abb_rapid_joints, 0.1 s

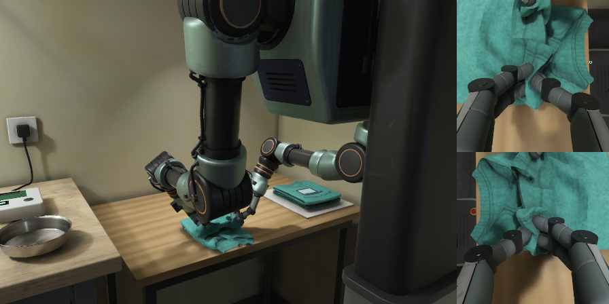R joints 8 -7 80 26 -84 -2, 476 -64 56, 7 54 -84, 100 -1 7, 1, tips 0 -9 146, 12 7 147, -12 11 146. L joints 9 -8 79 26 -84 -3, 477 50 55, 5 -55 -83, -100 1 -7, 0, tips 0 6 145, 12 -7 148, -12 -10 146. Torso joints 813. Base. Camera -392 512 520, 82 -51 -24, -53 -85 1
T_ROB_R: MoveAbsJ [8.0,-6.9,80.5,25.7,-84.1,-1.7], vmax, fine, tool0;
T_ROB_R: g_MoveTo 0.7;
T_ROB_R: Set_thumb [0.0,-9.1,145.8];
T_ROB_R: Set_index [11.5,6.9,147.4];
T_ROB_R: Set_middle [-11.5,10.6,145.9];
T_ROB_L: MoveAbsJ [8.8,-8.0,78.7,25.9,-83.9,-2.9], vmax, fine, tool0;
T_ROB_L: g_MoveTo 0.0;
T_ROB_L: Set_thumb [0.0,6.5,145.1];
T_ROB_L: Set_index [11.5,-7.0,147.6];
T_ROB_L: Set_middle [-11.5,-9.8,146.0];
Set_torso [813.3];
Set_base [0.0,0.0,0.0];

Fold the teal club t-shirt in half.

T_ROB_R: MoveAbsJ [7.7,-6.5,79.3,26.9,-83.4,-2.7], vmax, fine, tool0;
T_ROB_R: g_MoveTo 0.0;
T_ROB_R: Set_thumb [0.0,20.6,127.1];
T_ROB_R: Set_index [11.5,-17.9,133.0];
T_ROB_R: Set_middle [-11.5,-10.9,135.6];
T_ROB_L: MoveAbsJ [8.2,-7.6,78.2,26.7,-83.1,-3.5], vmax, fine, tool0;
T_ROB_L: Set_thumb [0.0,-21.6,126.9];
T_ROB_L: Set_index [11.5,18.0,133.9];
T_ROB_L: Set_middle [-11.5,11.3,135.4];
Set_base [0.1,0.0,0.0];
